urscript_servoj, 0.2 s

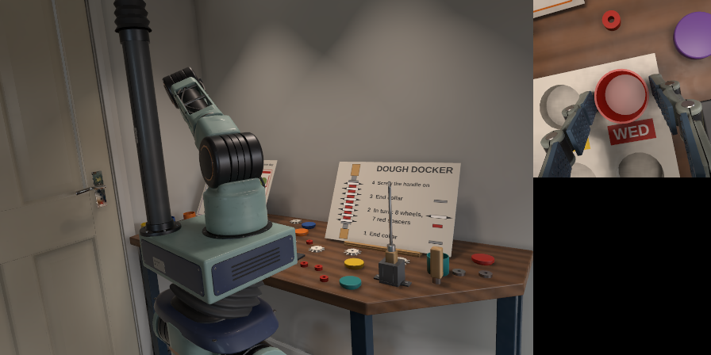R joints -77 56 -24 90 4 24 51, 407 495 59, 37 7 -92, 17 -99 0, 64. Torso joints 391. Base. Camera -416 -619 472, 65 74 -17, 74 -67 -8
servoj([-1.3433, 0.9757, -0.4232, 1.5631, 0.0775, 0.4135, 0.8975])
rq_move(136)
set_torso([0.391])
set_base([0.000, 0.000, 0.0000])

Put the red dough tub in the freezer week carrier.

servoj([-1.3438, 0.9752, -0.4231, 1.5639, 0.0776, 0.4127, 0.8976])
rq_move(131)
